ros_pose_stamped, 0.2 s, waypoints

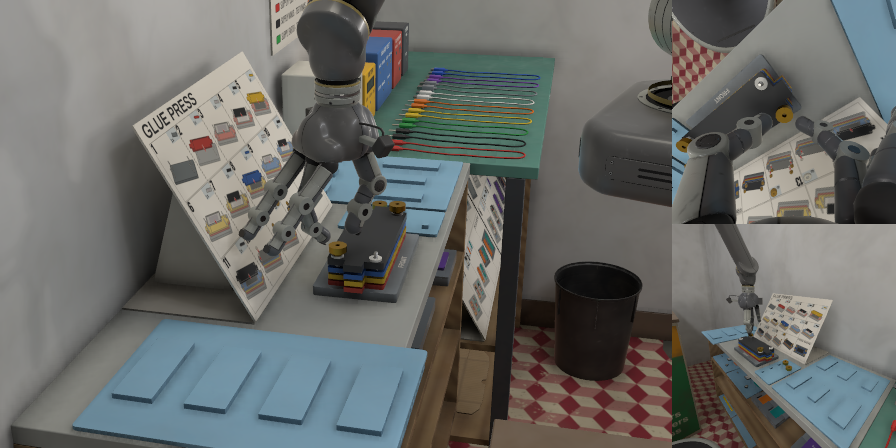R 468 207 103, 1 -1 -100, 38 93 0, 29, tips 0 -27 176, 30 125 157, 0 25 177, -30 125 157. Base. Camera -162 1225 616, 49 -78 -39, -85 -52 -1
pose: {position: {x: 0.4682, y: 0.2069, z: 0.1033}, orientation: {x: 0.191, y: 0.982, z: -0.002, w: 0.006}}
gripper: {position: 0.0287}
thumb: {thumb_x: 0.0000, thumb_y: -0.0270, thumb_z: 0.1756}
index: {index_x: 0.0303, index_y: 0.1247, index_z: 0.1569}
middle: {middle_x: 0.0000, middle_y: 0.0249, middle_z: 0.1774}
ring: {ring_x: -0.0303, ring_y: 0.1245, ring_z: 0.1571}
base: {forward: 0.0000, left: 0.0000, turn_left: 0.000}

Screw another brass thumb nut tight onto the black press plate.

pose: {position: {x: 0.4683, y: 0.2071, z: 0.0962}, orientation: {x: -0.035, y: 0.999, z: -0.004, w: 0.003}}
gripper: {position: 0.0284}
thumb: {thumb_x: 0.0000, thumb_y: -0.0272, thumb_z: 0.1755}
middle: {middle_x: 0.0000, middle_y: 0.0250, middle_z: 0.1774}
ring: {ring_x: -0.0303, ring_y: 0.1249, ring_z: 0.1574}
base: {forward: -0.0001, left: 0.0000, turn_left: 0.000}
